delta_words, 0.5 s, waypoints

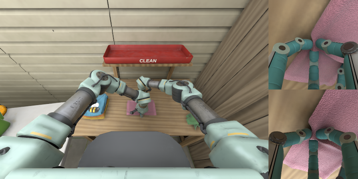R 58 685 459, 0 100 -4, 2 -4 -100, 8, tips 0 -12 144, 11 8 143, -10 6 143. L 58 685 351, -1 100 10, -87 -5 48, 7, tips 0 14 144, 8 -4 143, -11 -4 143. Base. Head 0 48. Camera 701, 0 75 67, 100 0 0

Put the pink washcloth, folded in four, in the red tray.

R right 1 up 9 tipaway 0 open 17t500526482i469481473m531482472 L up 9 tipaway 0 open 21t500472482i468518471m532517472 B500500500
